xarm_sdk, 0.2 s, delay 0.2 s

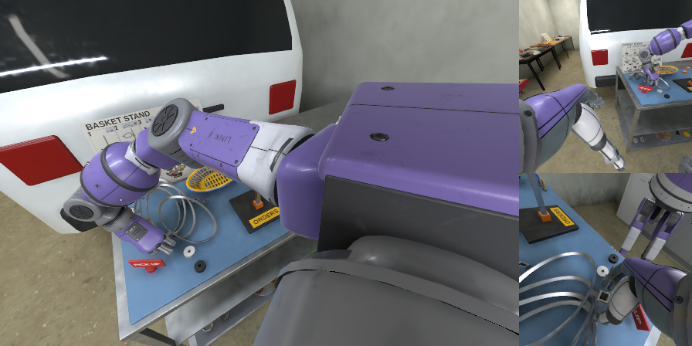R 487 -188 840, 22 -24 -95, -97 7 -25, 48, tips 15 15 125, 24 78 126, 6 78 125, -10 40 66. L 315 331 1047, -17 -47 -87, -94 35 0, 96, tips 15 12 123, 21 -106 124, 4 -106 125, -13 -107 122. Base. Head -62 44. Camera 94 -72 1386, 34 -64 -69, -88 -48 0
right.set_servo_cartesian([487.2, -187.8, 839.8, -165.5, -12.4, -97.3])
right.set_gripper_position(424)
right.move_thumb(14.7, 15.4, 124.6)
right.move_index(23.8, 78.2, 125.6)
right.move_middle(6.2, 78.4, 125.1)
right.move_ring(-9.9, 40.0, 65.8)
left.set_servo_cartesian([314.8, 330.6, 1047.2, -179.9, -29.8, -110.3])
left.set_gripper_position(850)
left.move_thumb(15.1, 12.0, 123.1)
left.move_index(21.1, -105.7, 124.2)
left.move_middle(4.0, -106.2, 125.3)
left.move_ring(-12.5, -106.9, 121.5)
base.move(0.0, 0.0, 0.0)
head.move(-61.6, 43.5)

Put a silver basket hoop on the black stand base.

right.set_servo_cartesian([488.5, -187.4, 835.6, -165.3, -12.3, -97.3])
right.set_gripper_position(387)
right.move_thumb(14.7, 20.4, 124.6)
right.move_index(23.8, 75.2, 125.6)
right.move_middle(6.2, 75.4, 125.1)
right.move_ring(-9.8, 39.9, 65.8)
left.set_servo_cartesian([314.9, 330.6, 1047.2, -179.9, -29.8, -110.3])
base.move(0.3, 0.1, 0.0)
